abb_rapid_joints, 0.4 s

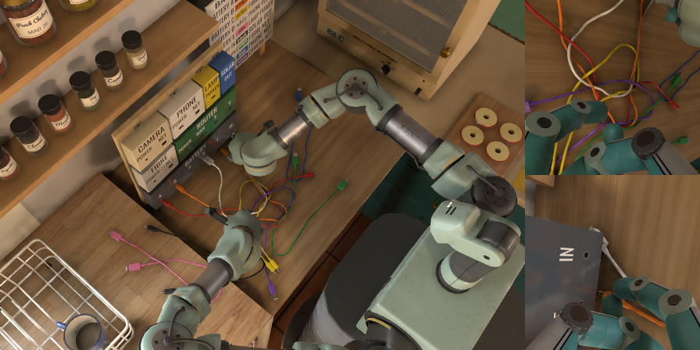R joints 96 12 -120 86 -149 88 89, 651 -108 59, 57 -30 -77, -68 35 -64, 16, tips 0 28 100, 8 5 147, -9 5 147. L joints 108 41 -124 129 -137 39 43, 472 67 122, 37 -52 -77, 45 -63 64, 21, tips 0 -28 99, 12 -7 146, -12 -6 146. Torso joints 384. Base. Camera 148 435 1333, 27 -36 -89, -77 -64 2
T_ROB_R: MoveAbsJ [95.6,11.5,-119.6,86.2,-149.3,88.3,88.9], vmax, fine, tool0;
T_ROB_R: g_MoveTo 16.1;
T_ROB_R: Set_thumb [0.0,28.3,100.5];
T_ROB_R: Set_index [8.3,5.2,146.7];
T_ROB_R: Set_middle [-8.7,4.9,147.1];
T_ROB_L: MoveAbsJ [108.5,40.8,-123.5,128.6,-137.2,39.5,43.4], vmax, fine, tool0;
T_ROB_L: g_MoveTo 20.9;
T_ROB_L: Set_thumb [0.0,-28.1,99.4];
T_ROB_L: Set_index [11.6,-6.8,146.4];
T_ROB_L: Set_middle [-12.1,-6.3,146.1];
Set_torso [383.9];
Set_base [0.0,0.0,0.0];

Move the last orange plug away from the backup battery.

T_ROB_R: MoveAbsJ [92.8,9.3,-119.3,78.0,-147.9,87.9,87.9], vmax, fine, tool0;
T_ROB_R: g_MoveTo 15.7;
T_ROB_R: Set_thumb [0.0,27.3,100.5];
T_ROB_R: Set_index [8.2,5.2,146.7];
T_ROB_R: Set_middle [-8.4,5.2,147.1];
T_ROB_L: MoveAbsJ [108.5,40.8,-123.6,128.6,-137.1,39.4,43.4], vmax, fine, tool0;
T_ROB_L: g_MoveTo 20.5;
T_ROB_L: Set_thumb [0.0,-28.1,101.6];
T_ROB_L: Set_index [11.2,-6.2,146.2];
T_ROB_L: Set_middle [-12.0,-6.4,146.1];
